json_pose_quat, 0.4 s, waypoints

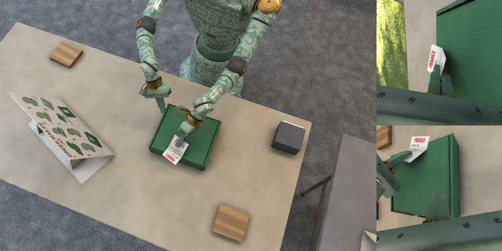R 718 17 879, 38 46 -80, 29 -88 -37, 0. L 821 150 847, 71 -18 -68, -66 14 -74, 0. Base. Camera 1245 391 2140, -37 -17 -91, -45 89 1
{"right": {"position": [0.718, 0.017, 0.879], "rotation": [0.219, -0.943, -0.103, -0.228], "gripper": 0.000}, "left": {"position": [0.821, 0.150, 0.847], "rotation": [0.243, -0.571, 0.716, -0.321], "gripper": 0.000}, "base": [0.000, 0.000, 0.000]}

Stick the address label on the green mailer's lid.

{"left": {"position": [0.821, 0.149, 0.847]}}
